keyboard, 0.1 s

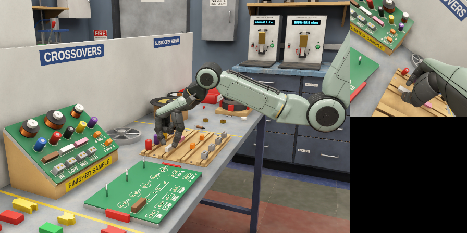R -20 386 1028, -2 100 1, -87 -2 49, 10, tips 19 35 149, 21 77 150, 8 52 89, -13 48 80. Base. Camera 1279, 0 28 96, 100 0 0

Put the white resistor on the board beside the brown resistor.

> f3 w1 x1
